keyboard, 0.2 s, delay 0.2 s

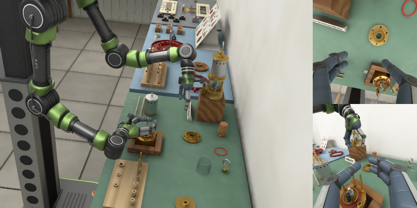R 48 885 1237, 82 1 57, 57 -1 -82, 16, tips 0 -17 145, 12 16 147, -12 16 147. L 203 880 1411, 0 100 0, 10 0 -99, 74, tips 0 46 145, 12 -45 147, -12 -45 146. Base. Camera 1901, 4 54 84, 100 -8 0

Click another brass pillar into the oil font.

R> a12 f14 s45 e7
